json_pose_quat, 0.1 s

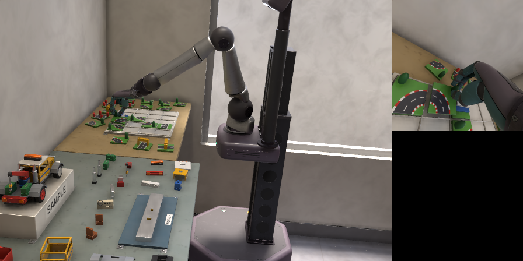R 620 43 56, 27 -14 -95, 92 -26 30, 7, tips 15 35 124, 24 58 125, 6 58 125, -10 41 60, -21 41 54. Base. Camera 197 1762 623, 3 -94 -34, -100 -6 6
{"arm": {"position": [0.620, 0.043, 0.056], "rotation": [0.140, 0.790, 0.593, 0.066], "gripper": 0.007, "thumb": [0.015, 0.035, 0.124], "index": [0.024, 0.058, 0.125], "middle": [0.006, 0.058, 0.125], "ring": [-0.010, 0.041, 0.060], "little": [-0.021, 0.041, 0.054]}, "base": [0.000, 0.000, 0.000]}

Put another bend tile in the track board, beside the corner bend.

{"arm": {"position": [0.618, 0.046, 0.046], "gripper": 0.000, "thumb": [0.016, 0.040, 0.123], "index": [0.024, 0.055, 0.124], "middle": [0.006, 0.056, 0.124], "little": [-0.021, 0.040, 0.054]}}
